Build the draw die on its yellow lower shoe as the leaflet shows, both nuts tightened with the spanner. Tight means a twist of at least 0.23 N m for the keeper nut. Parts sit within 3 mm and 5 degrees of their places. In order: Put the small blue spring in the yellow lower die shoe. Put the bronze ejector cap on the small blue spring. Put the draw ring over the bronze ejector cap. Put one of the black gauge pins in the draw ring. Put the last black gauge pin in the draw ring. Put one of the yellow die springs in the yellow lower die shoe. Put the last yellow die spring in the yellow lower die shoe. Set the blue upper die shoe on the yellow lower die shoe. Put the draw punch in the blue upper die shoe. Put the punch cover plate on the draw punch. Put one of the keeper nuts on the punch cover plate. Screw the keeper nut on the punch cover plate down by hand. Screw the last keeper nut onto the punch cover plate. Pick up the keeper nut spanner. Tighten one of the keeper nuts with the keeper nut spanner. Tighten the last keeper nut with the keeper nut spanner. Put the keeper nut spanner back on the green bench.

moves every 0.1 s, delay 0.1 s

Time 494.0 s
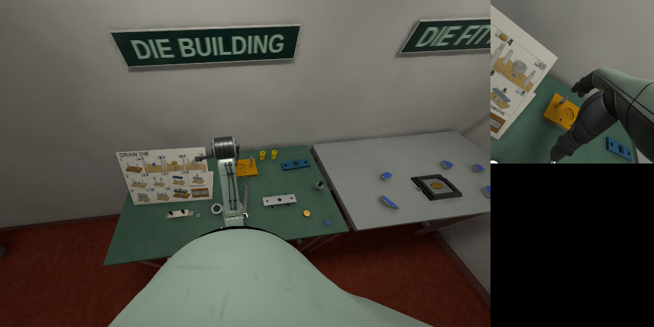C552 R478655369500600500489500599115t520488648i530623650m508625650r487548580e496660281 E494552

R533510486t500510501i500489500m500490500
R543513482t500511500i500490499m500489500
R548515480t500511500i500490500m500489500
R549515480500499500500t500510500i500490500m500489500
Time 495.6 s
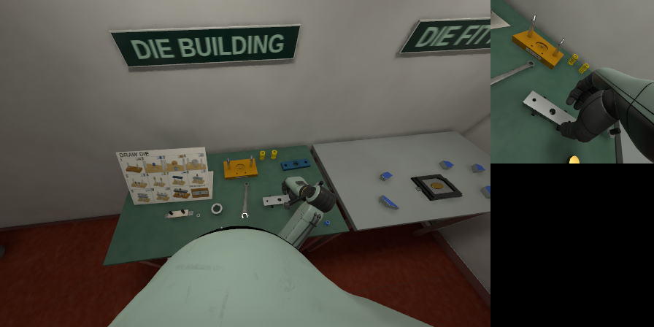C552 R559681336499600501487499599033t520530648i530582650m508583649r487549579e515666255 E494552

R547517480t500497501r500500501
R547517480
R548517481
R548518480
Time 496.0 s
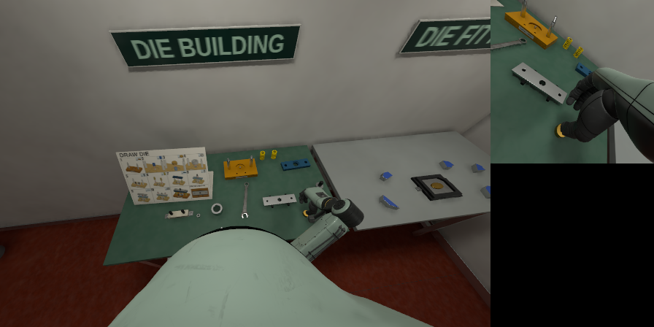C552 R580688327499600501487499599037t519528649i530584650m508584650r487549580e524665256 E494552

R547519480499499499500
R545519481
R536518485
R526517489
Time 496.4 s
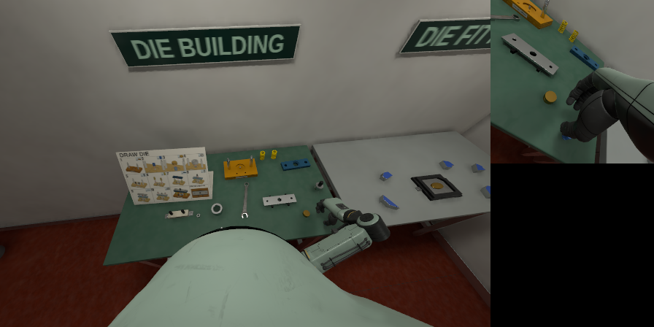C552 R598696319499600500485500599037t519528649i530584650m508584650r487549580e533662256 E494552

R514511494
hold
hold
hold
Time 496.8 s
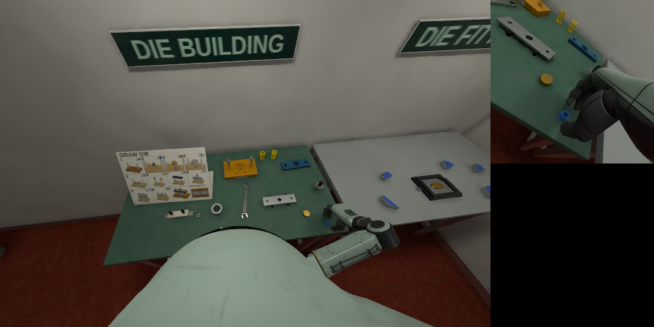C552 R606701316500600500486500599037t519528649i530584650m508584650r487549580e537661256 E494552

R500507500
R500514500
R499516500
R499514500
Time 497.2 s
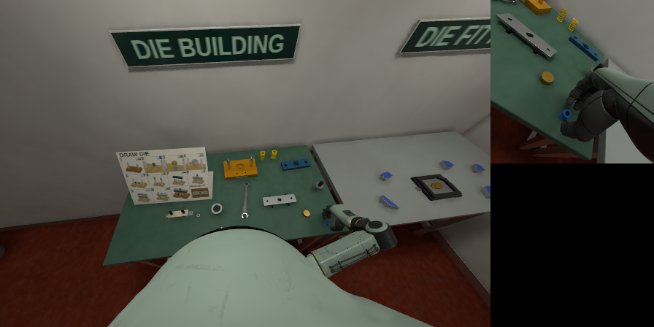C552 R606704316500600500486500599037t519528649i530584650m508584650r487549580e536661256 E494552

R499508500
R500502500
hold
Rt500503500i500498500m500498500
Rt500506500i500495500m500495500
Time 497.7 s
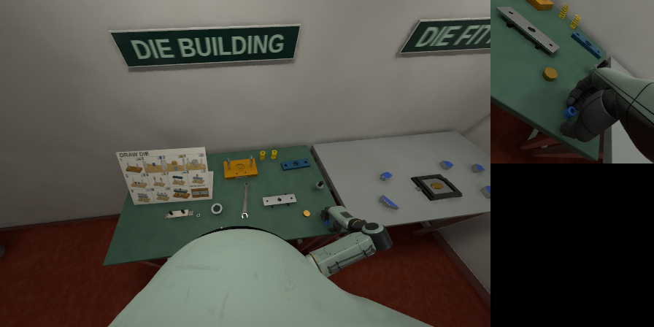C552 R606708316500600500486500599037t519528649i530584650m508584650r487549580e535661256 E494552

Rt500506500
R500500500t500505500i500495500m500495500
Rt500505500i500495500m500495500
Rt500504500i500495500m500495500
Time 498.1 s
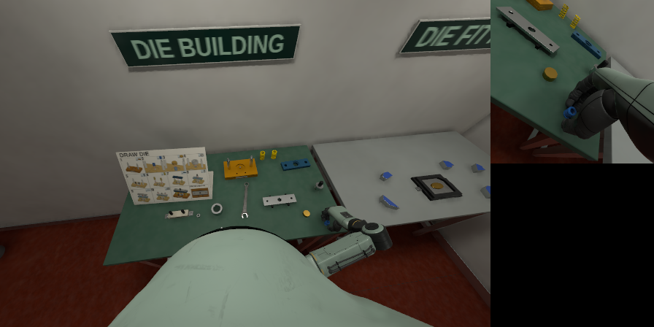C552 R606708316500600500486500599023t520535649i530577650m508577650r487549580e535661256 E494552

Rt500505500i500495500m500495500
Rt500505500i500495500m500495500
Rt500505500i500495500m500495500
Rt500500499i500499500m500495500
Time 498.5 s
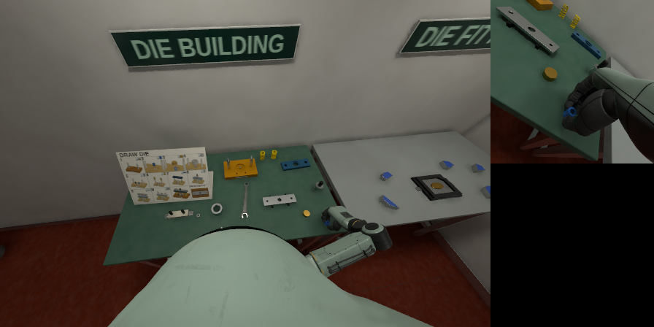C552 R606708316500600500486500599013t520540649i531573651m508571650r487549580e536661256 E494552

Rt500504499i500498499m500499499
Rt501510497i499495498m500497498r500500498
Rt501514496i499494498m500497497r500500496
Rt501512497m500496498
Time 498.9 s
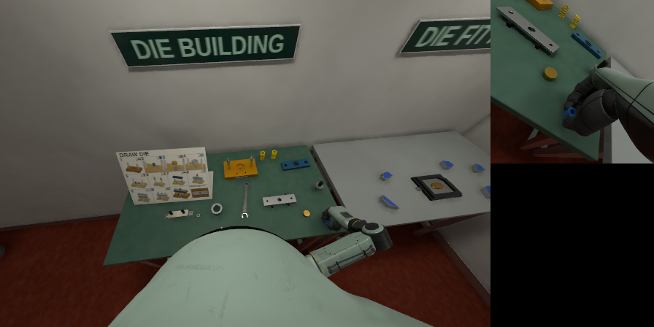C552 R606708316500600500486500599011t520541649i531572650m508571650r487549579e535661256 E494552

Rm500495498r500500496
Ri499494498r500500497
Rt501511497r500500497
Rr500500497
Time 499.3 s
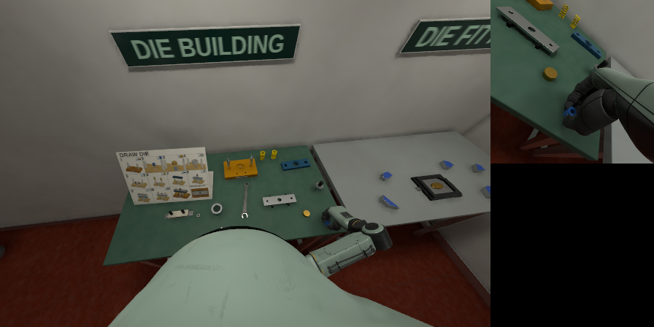C552 R606708316500600500486500599011t519541649i531572650m508571650r487549574e535661256 E494552

Rt501512496i499493498r500501497
R500498501r500501497
R497489502m500494498r500501497
R493478505r500501497
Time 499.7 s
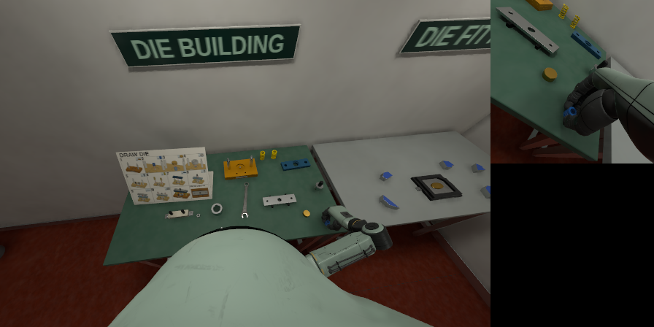C552 R605706317500600500486500599010t519542648i531572650m508571650r487550570e535661256 E494552

R483471512t502513496
R473469520t502514496i499492498m499493497r499501498
R467471525t502515496
R464475527i498492497
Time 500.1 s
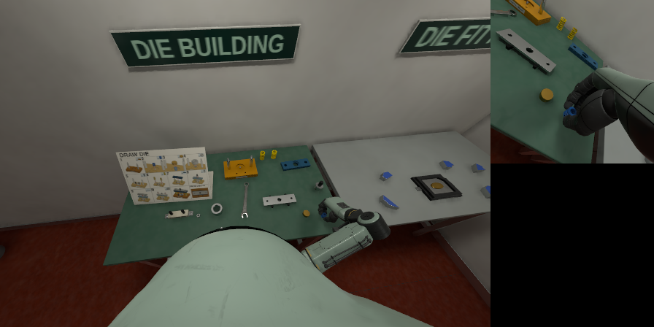C552 R595693325501600500486500599010t520542648i531571650m508570650r486551567e531662258 E494552

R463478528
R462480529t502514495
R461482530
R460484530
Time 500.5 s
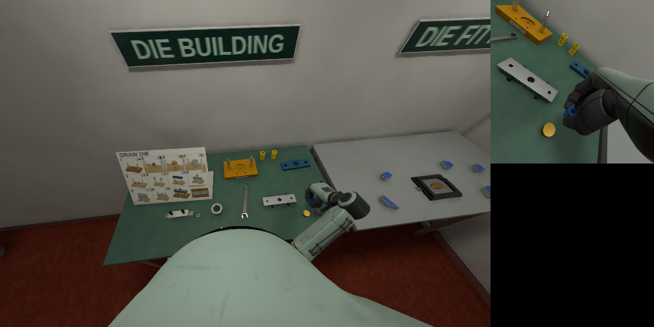C552 R577683337501600499486501599010t520542648i531572650m508570650r486551567e525663261 E494552

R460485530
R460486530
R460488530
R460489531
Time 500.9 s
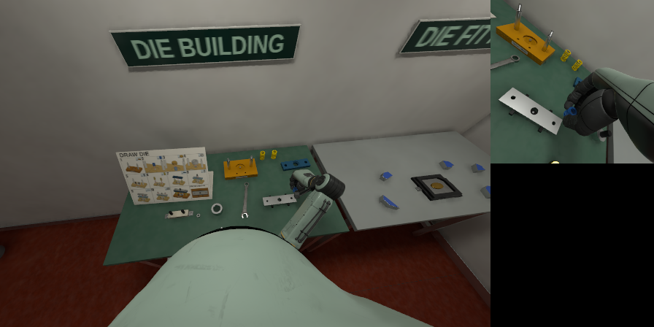C552 R560678351501600499486501599009t521542648i530571650m508571650r486551567e521664266 E494552

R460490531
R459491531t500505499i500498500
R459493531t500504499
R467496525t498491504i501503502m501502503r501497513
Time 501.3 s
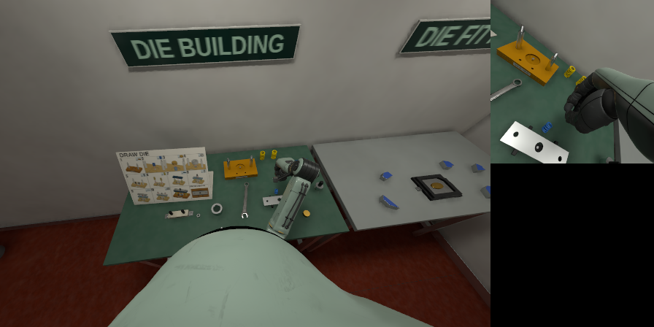C552 R541674365501600499486501599000t521553645i530566649m507564647r486551567e517663272 E494552

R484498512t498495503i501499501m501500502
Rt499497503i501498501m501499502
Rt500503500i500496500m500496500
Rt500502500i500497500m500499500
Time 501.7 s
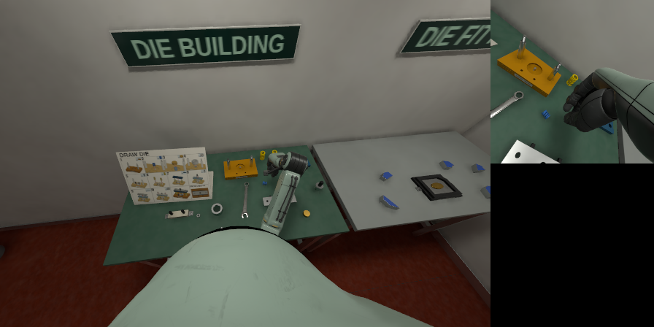C552 R537673368500600499486501599000t519547649i531566650m509564650r487548580e516662274 E494552

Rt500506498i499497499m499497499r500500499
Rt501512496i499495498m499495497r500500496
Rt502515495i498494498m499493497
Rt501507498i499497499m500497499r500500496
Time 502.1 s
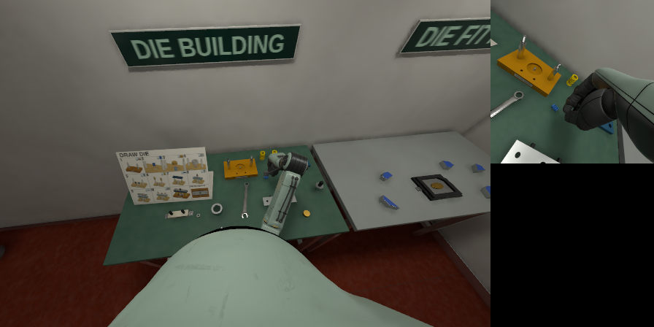C552 R537673368500600500486500599000t520552648i530563649m508562649r487548576e516662273 E494552

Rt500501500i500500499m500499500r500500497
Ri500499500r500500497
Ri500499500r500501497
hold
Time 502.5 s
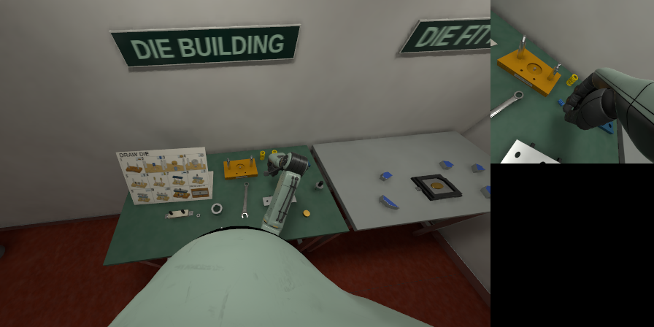C552 R537673368500600500486500599000t519551648i530564650m508562650r487549573e516662273 E494552

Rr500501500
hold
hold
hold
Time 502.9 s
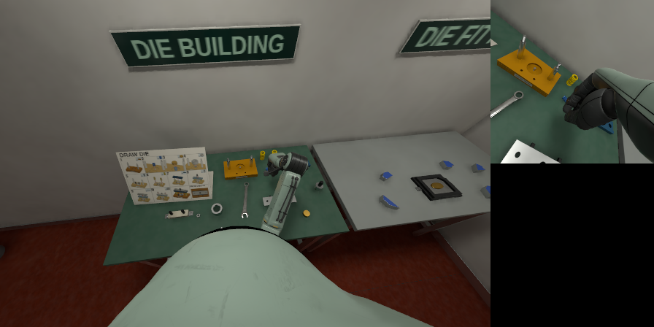C552 R537673368500600500486500599000t519550648i530563650m508562650r487550573e516662273 E494552

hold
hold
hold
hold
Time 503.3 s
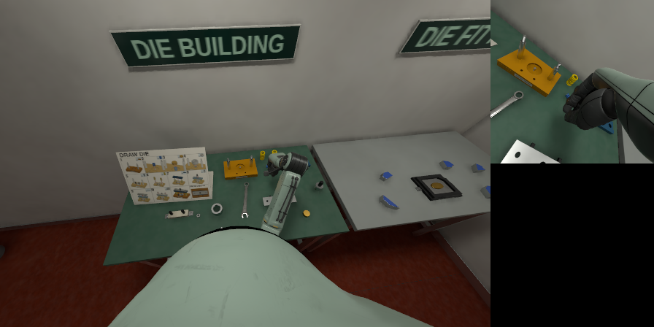C552 R537673368500600500486500599000t519550648i530563650m508562650r487550573e516662273 E494552

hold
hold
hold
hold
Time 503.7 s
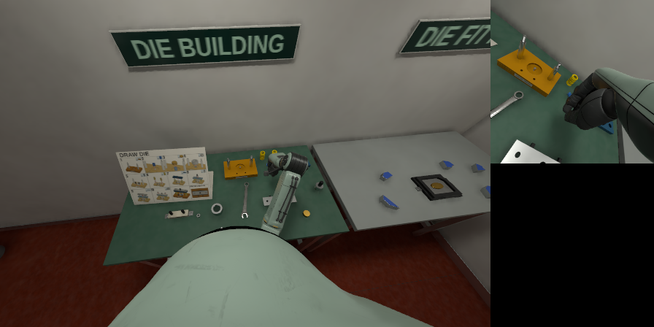C552 R537673368500600500486500599000t519550648i530563650m508562650r487550573e516662273 E494552

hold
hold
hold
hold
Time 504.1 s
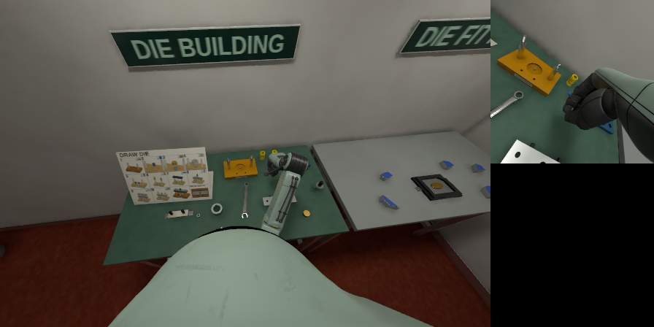C552 R537673368500600500486500599000t519550648i530563650m508562650r487550573e516662273 E494552

hold
Rt500501500i500502501m500498499
Rt499487503i502517504m499493493r500500501
Rt499466504i499536504m498484470r500499503
Rt498455502i493548500m499487453r500499505
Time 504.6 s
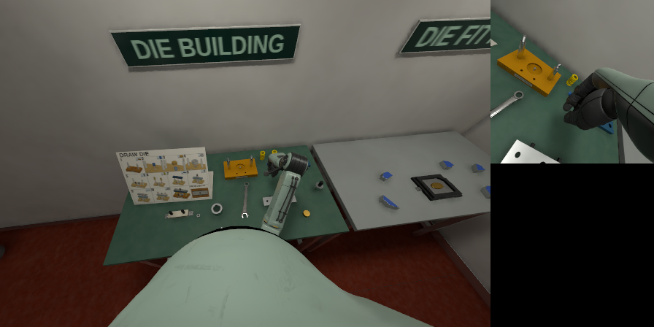C552 R537673368500600500486500599010t519537651i532581654m507553638r487549574e516662273 E494552

Rt501452497i491538497m501499452r500499506
Rt501466495i494527494
Ri494513496
Rm500502497
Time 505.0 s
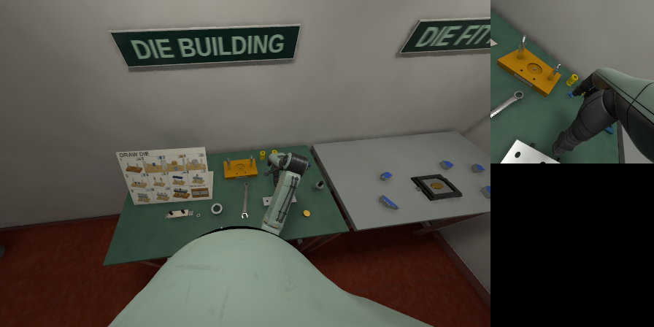C552 R537673368500600500486500599078t519489648i523621650m508552591r487548580e516662273 E494552

hold
hold
R499503510500502497500t501503501i500496501
R499506520500505495500t500507501i500492501
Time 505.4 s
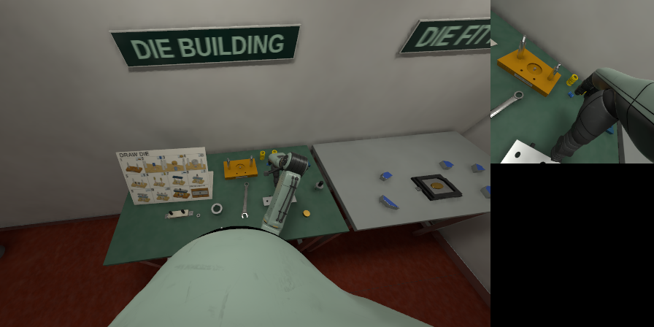C552 R537674369502600500487500599081t519487648i520622649m507553589r487548580e515662274 E494552

R499508525501506494500t500510501i500490501
R499510526501507493500t500510500i500493499
R499510527501507492500t500510500
R499509527501506492500t500510500i500495499
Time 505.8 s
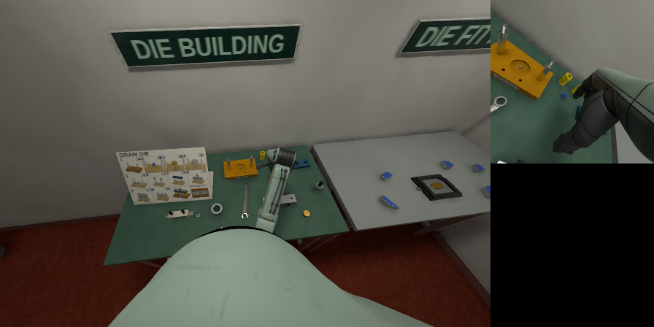C552 R537678381512599499497501600062t520500649i520610650m507553590r487548580e513661279 E494552

R499510527501506493500t500511500i500493500
R500510527501507493500t500511500i500490500
R499511527500507492500t500511500i500489500
R499511527500507492500t500510500i500489500
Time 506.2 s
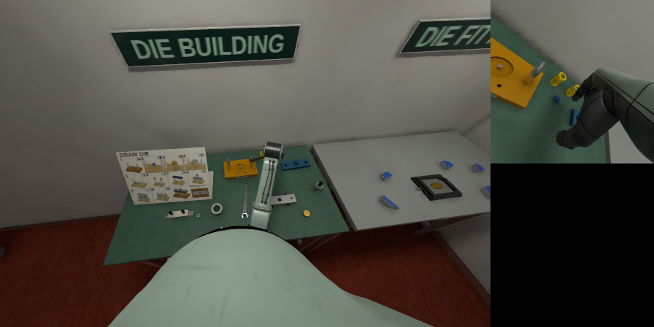C552 R538682393522597497508501600043t520513649i520599650m507553590r487548580e511658286 E494552

R499512526500506493500t500510500i500489500
R499513526500506493500t500509500i500489500
R499514526500506493500t500509500i500490500
R500515525500506493500t500508500i500495500
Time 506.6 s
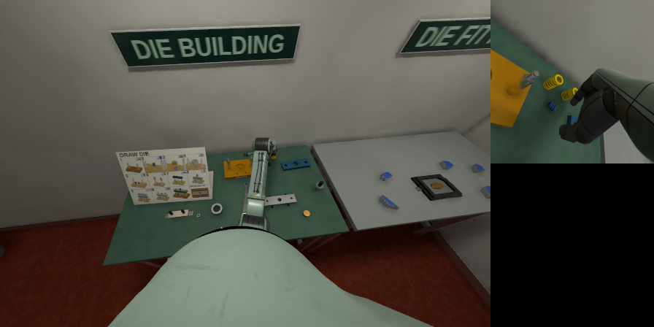C552 R538688404532595493517501598025t519525649i520586650m507553589r487548580e508653295 E494552

R500516520500505494500t500503500i500496500
R499516515500503496500t500499500i500499500
R499510508t500502499i500494499m500500499r500500499
R500503502501500499500t500501500i500499500m501500500r499500500
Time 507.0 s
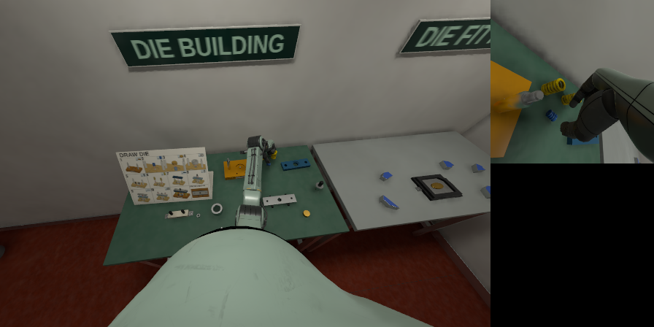C552 R538694411537592490523501597020t519528649i520583650m507553589r487548580e507650301 E494552

Rt500503499i500496499r499500500
Rt501508499i501492499m500500498r500500498
R500501500t500501500i500501500m500500501r501500500
R501505500501501502500t500498501
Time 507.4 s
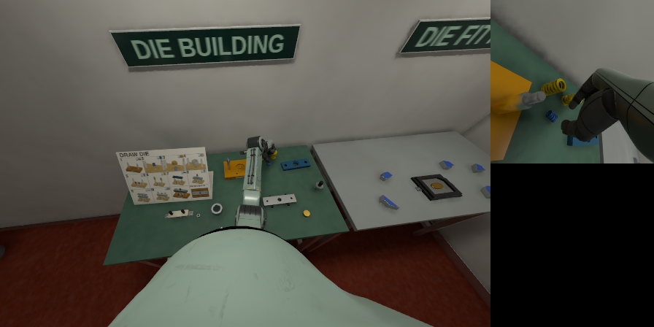C552 R538694411537592491523500597011t520534648i521577649m508553588r486548578e507650301 E494552

R501509499501503504500m500500502
R502512499501503504500
R502514500501502503500
R501517499
